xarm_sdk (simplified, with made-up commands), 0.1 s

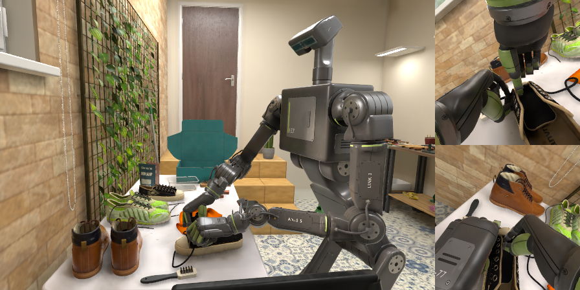R 468 -7 59, 7 26 -96, 97 -24 0, 0, tips 15 38 126, 16 54 126, 6 43 75, -10 40 66, -22 39 60. L 478 27 42, 49 -28 -83, -85 4 -52, 0, tips 18 -39 107, 20 -52 109, 6 -45 63, -10 -43 56, -22 -42 51. Base. Camera 643 811 467, -29 -95 -13, -96 29 2
right.set_servo_cartesian([468.3, -7.4, 59.0, 179.8, -15.4, 76.0])
right.set_gripper_position(0)
right.move_thumb(14.6, 38.3, 125.7)
right.move_index(16.3, 53.9, 126.3)
right.move_middle(6.5, 43.3, 74.6)
right.move_ring(-10.2, 40.1, 66.0)
right.move_little(-21.5, 39.1, 59.5)
left.set_servo_cartesian([478.3, 26.7, 41.9, -148.0, -12.6, -100.8])
left.set_gripper_position(0)
left.move_thumb(17.8, -38.8, 107.2)
left.move_index(20.0, -51.6, 108.7)
left.move_middle(6.4, -44.7, 63.0)
left.move_ring(-10.0, -43.3, 55.7)
left.move_little(-21.9, -41.9, 50.9)
base.move(0.0, 0.0, 0.0)

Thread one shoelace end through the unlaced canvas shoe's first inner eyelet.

right.set_servo_cartesian([468.4, -7.2, 59.1, 179.7, -15.4, 76.0])
right.move_thumb(14.6, 45.8, 124.3)
right.move_index(17.2, 47.6, 124.8)
right.move_middle(6.5, 43.4, 74.8)
right.move_ring(-10.3, 40.1, 65.9)
right.move_little(-21.1, 39.3, 60.1)
left.set_servo_cartesian([478.3, 26.6, 41.8, -148.0, -12.6, -100.8])
left.set_gripper_position(1)
left.move_thumb(18.2, -46.4, 103.2)
left.move_index(20.5, -44.6, 103.9)
left.move_middle(6.4, -44.6, 63.2)
left.move_ring(-10.4, -42.9, 55.6)
left.move_little(-21.4, -41.8, 51.1)
base.move(-0.2, -0.1, 0.0)
